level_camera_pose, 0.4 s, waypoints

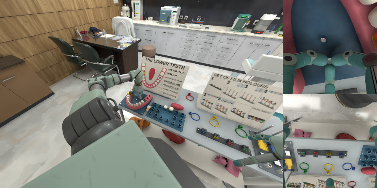R 405 390 59, 0 100 0, -58 0 82, 142, tips 0 -82 147, 71 41 147, -71 41 147. L -26 636 577, 0 100 0, -98 0 21, 9, tips 0 12 133, 11 -6 133, -10 -6 133. Base. Head 54 46. Camera 646, 0 72 69, 100 0 0
R601598265500600500442500582142t500500500i500500500m500500500 L494659394500600500402500521009t500500500i500500500m500500500 B500500500 E500500

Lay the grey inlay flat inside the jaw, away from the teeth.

L494659394500600500402500522000t500497498i497502498m504502497 E495500
